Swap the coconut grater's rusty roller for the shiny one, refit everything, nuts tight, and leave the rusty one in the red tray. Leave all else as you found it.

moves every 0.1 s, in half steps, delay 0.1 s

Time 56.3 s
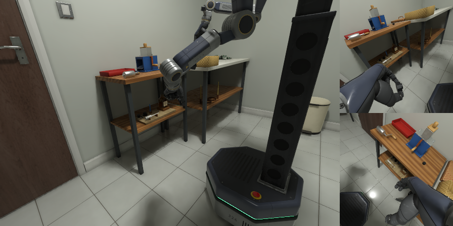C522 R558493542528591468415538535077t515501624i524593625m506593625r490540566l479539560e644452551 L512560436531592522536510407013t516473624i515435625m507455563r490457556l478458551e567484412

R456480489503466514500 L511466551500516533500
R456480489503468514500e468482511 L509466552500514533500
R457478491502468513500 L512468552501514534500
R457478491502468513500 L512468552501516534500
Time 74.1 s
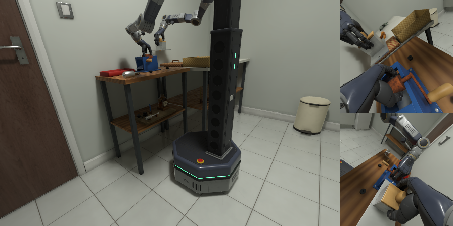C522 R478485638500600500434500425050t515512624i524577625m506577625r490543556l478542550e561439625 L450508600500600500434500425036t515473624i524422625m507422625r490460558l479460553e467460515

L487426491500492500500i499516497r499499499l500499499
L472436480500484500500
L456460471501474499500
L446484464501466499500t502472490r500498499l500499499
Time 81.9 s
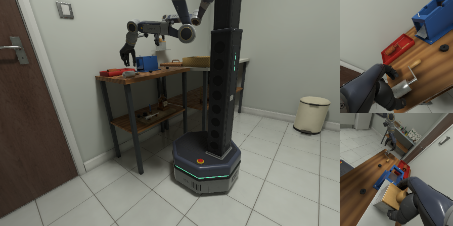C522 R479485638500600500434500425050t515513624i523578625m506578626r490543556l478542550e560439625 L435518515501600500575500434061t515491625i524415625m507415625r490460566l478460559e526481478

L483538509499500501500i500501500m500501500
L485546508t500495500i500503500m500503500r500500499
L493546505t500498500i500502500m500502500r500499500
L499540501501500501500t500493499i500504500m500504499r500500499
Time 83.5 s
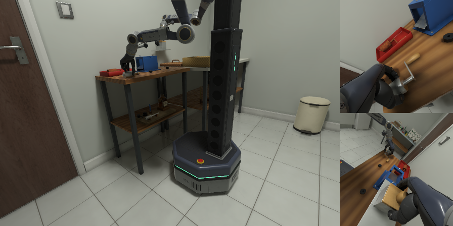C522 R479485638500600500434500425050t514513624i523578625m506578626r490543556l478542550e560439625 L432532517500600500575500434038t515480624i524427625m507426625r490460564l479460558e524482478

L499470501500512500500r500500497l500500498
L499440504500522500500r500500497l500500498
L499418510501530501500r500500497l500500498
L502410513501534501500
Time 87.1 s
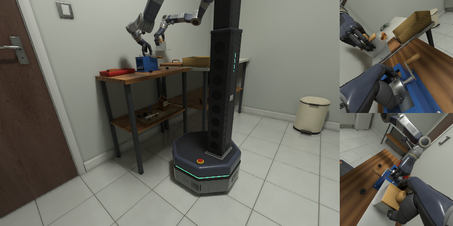C522 R479485638500600500434500425050t515512624i523577626m506578626r490543556l478542550e561439625 L451508601501600501434501425037t515480624i524427625m506427625r490458556l478458551e467459515

Lt500502500i501498500m500498500r500501500
Lt500503500i501497500m500497500
Lt500504500i500496500m500496500
Lt500507500i500494500m500494500r500500503l500501503
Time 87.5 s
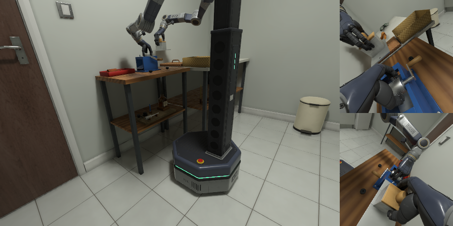C522 R479485638500600500434500425050t515512624i523577626m506578626r490543556l478542550e561439625 L451509601501600501434501425043t515482624i524424625m506424625r490458556l478458551e467459516

Lt500505500m500496500r500501504
Lr500501507l501502506
Ll500501503
L501498496r500501504
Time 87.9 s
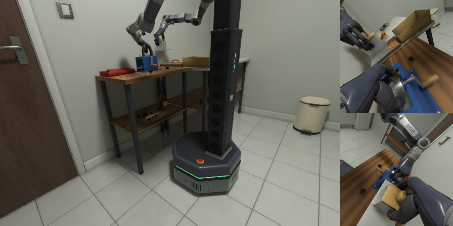C522 R479485638500600500434500425050t515512624i523577626m506578626r490543556l478542550e561439625 L451509601501600501434501425054t515488624i524419625m506419625r490459561l478460554e467459516

Lr500500502l500500502
Lt500499500r500500502
L501498496r500500502
Ll501500502
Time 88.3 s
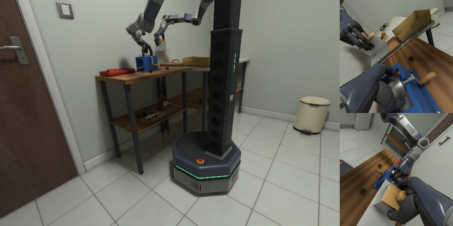C522 R479485638500600500434500425050t515512624i523577626m506578626r490543556l478542550e561439625 L451509601501600501434501425054t515488624i524418625m506419625r490460565l478461558e467459515

L501480496i499501500
L501446496
L498430487500494500500t501496500i500502500m500502500
L495434473500486497500t501488499i500506500m500506499r500500498l500500499
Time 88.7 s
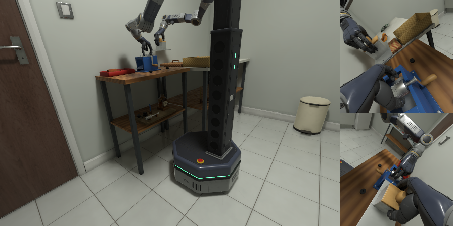C522 R479485638500600500434500425050t515512624i523577626m506578626r490543556l478542550e561439625 L451502601501600501435501424053t515488624i523419625m506419625r490460566l479461559e466459515

L491452459498476496500t500497500i500502500m500501500r500500499l500501500
L489474449497468494500t500501500m500500501r499500500
R489496482 L486488444498464493500t500504500i500499500m500500501r500500501l500500501
R467494456500502500500 L485494443498464493500m500501500
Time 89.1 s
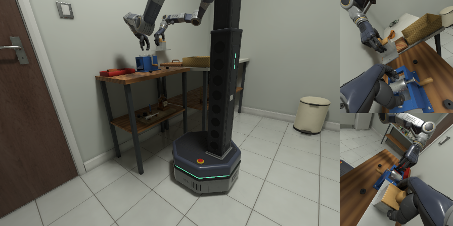C522 R478485638500600500434500425050t515512624i523577626m506577626r490543556l478542550e561439625 L449493592504600500451502413046t515483624i524422625m506421626r490460566l479461559e467464508

R445494433 L485494443497464494500t500497500i500502500m500502499
R433494419 L485496443497464494500t500488499i500506500m500505499r500500498l500500498
R431494415499500501500e450498481 L488498442497464494500t500497500i500501500m500502500r499500500l501500500
R430494414e448494480 L492500447497462494500t501490498i500506499m500506499r500500498l500500499
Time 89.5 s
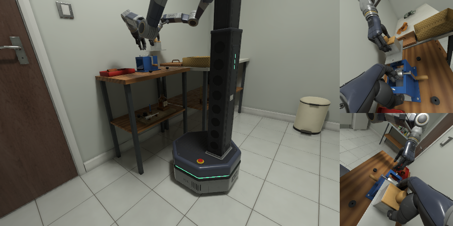C522 R466484623500600500434500425050t515512624i523577626m506577626r490543556l478542550e554440622 L445492580508600500477502403037t515478624i524425625m506425625r490460565l478461559e472471498

R431496418e445492477 L498504452498462496500t500504500i501500500m500500501r500500501l500500501
R434496421e442492471 L504510455498464496500i500500501
R449504437500500503500e454496474 L511514458500464494500t499506501i500498500
R470522462 L515520463501464493500m500499500
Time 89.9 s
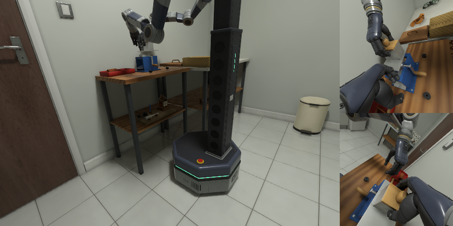C522 R450485606500600499434499425050t515512624i523577626m506577626r490543556l478542550e543439617 L445494569512599502506501400038t515479624i524426626m506426626r490460566l478461559e480477491

R489526482 L523526466501464493500
R500510494 L530532470501464496500
L536536473501464496500
L539538476503464494500
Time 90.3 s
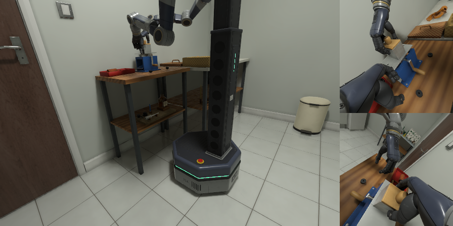C522 R447489602499600499434499425050t515512624i523577626m506577626r490543556l478542550e539440614 L450500562516598507534502406040t515481624i524426625m506426626r490460566l478461560e495482484

L537542480503464494500
L535544483503464494500
L531552487504464496500t500497500m500502499
L528564493507464498500t501489499i499504500m500506499r500500498l501500498
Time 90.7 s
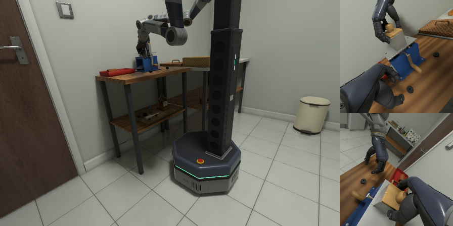C522 R448489602499600499434498425050t515512624i523577626m506577626r490543556l478542550e539440614 L457510559518597514559501419040t515481624i524426625m506426625r490460566l478461560e511483476

L524568498510468501500t500497500i500500501m500502500r500499500l501500500
L518560501510474504500t501490498i500505500m500505499r500500499l500500499
L510542501507484504500t500505500i501500500m500498500r500500501l500500501
L504518501t500505501
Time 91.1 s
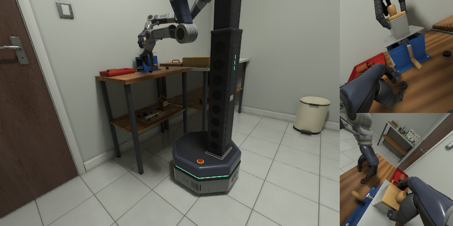C522 R448489602499600499434498425050t515512624i523577626m506577626r490543556l478542550e539440614 L461524559513596524575506434027t516472623i524429625m506430625r490460565l479461559e524481469

L501502499500498500500m500497501
L501498499
hold
hold
hold
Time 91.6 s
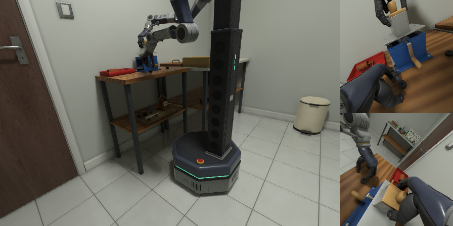C522 R448489603499600499434498425050t515512624i523577626m506577626r490543556l478542550e539440614 L462525559512596524576507436036t515479625i524428625m506427625r490460566l479461559e525481469

hold
L501498501
hold
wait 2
R504506498
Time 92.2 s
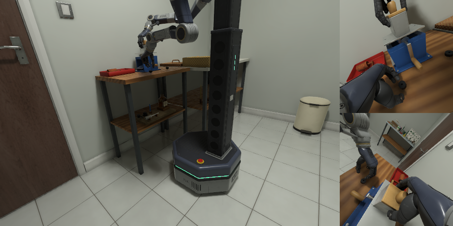C522 R448489603499600499434498425050t515512624i523577626m506577626r490543556l478542550e539440614 L462525559512596524576507436036t515479625i524428625m506427625r490460566l479461559e525481469

R504516498503502500500
R503522500
R501520499
R503510497
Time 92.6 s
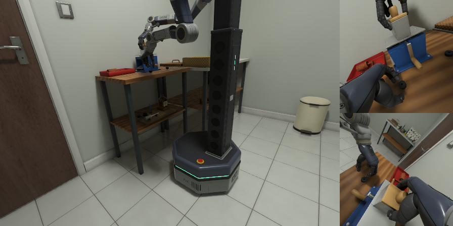C522 R448493603499600500433499426050t515512624i523577626m506577626r490543556l478542550e539442613 L462525559512596524576507436036t515479625i524428625m506427625r490460566l479461559e525481469

R503500497
hold
hold
R501498499t500516498i500493499m500492498
R501498499500502500500t500501500i500499500m500499500
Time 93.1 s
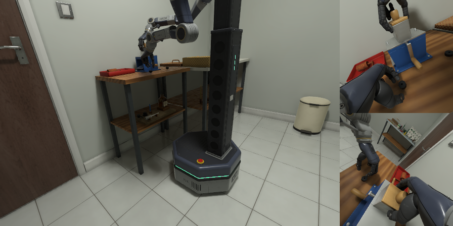C522 R448495603499600500433499426050t515512624i523577626m506577626r490543556l478542550e539443613 L462525559512596524576507436036t515479625i524428625m506427625r490460566l479461559e525481469

R503496497500500500500t500499500i500502500m500502500
Rt500498500i500503500m500503500
R501498499500500500500t500497500i500504500m500504500
R501494499500502500500t500494500i500507500m500507500r500499502l500499501
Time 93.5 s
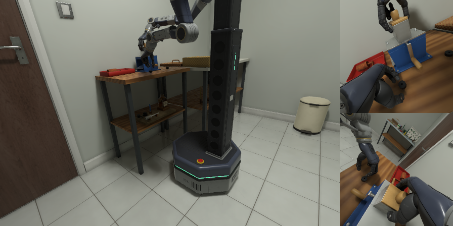C522 R448494603499600500433499426056t515509624i524580626m506580626r490543556l478542550e539443613 L462525559512596524576507436036t515479625i524428625m506427625r490460566l479461559e525481469

R503464497t500492500i500510500m500510500r500496503l501498505
R504432498t500498500i500505500m500505500r500499505l500499504
R510416504500504500500t500499500i500504500m500504500r500499504l501498504e508466524
R519418512499510499500t500503500i500499499m500499499r500500507l501499506e518468528
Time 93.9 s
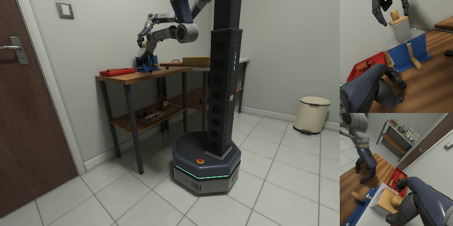C522 R448485603499600500432499427070t515503624i524588626m506589626r490541560l478540555e540440614 L462525559512596524576507436036t515479625i524428625m506427625r490460566l479461559e525481469

R538450524497522497500t501508500i500498500m500496499r500499505l501499504e541492529 L501500499
R555486537496532496500t500503500i500499500m500497500r500500504l500500503
R564502543493538496500t500504500i500498500m500498500
R564504543493538496500t500511500i500493500m500494500r500500498l500500498
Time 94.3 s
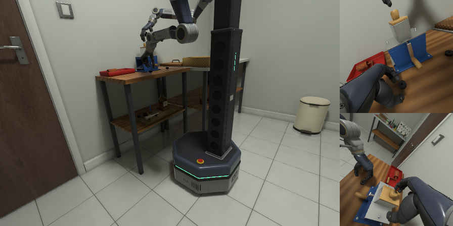C522 R457476609501600498419499441063t515509624i524587626m506586625r490540565l479539559e549439621 L461525559512596524576507436036t515479625i524428625m506427625r490460566l479461559e525481469

R561510537494538495500t500502500i500496500m500497500r500500501l501500500
R559518530496538496500t500504500m500497500r500500501e570524504
R555524520496536496500t500498500i500499500l500500501
R550528513494536497500t500501500i500497500m500498500
